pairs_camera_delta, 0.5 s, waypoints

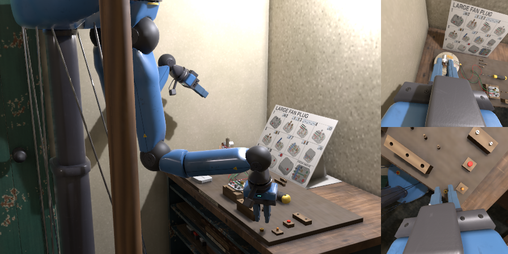R 222 277 1329, 14 84 52, 94 6 -35, 19. L 59 -147 1907, 71 55 45, 41 19 -89, 15. Base. Camera 638, -2 -97 -23

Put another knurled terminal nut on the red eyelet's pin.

R: position x=+0 y=+26 z=+5 | L: position x=+1 y=+1 z=-1 rotation rx=+0.3 ry=-0.1 rz=+0.1 | base forward=+0 left=+0 turn_left=+0.0
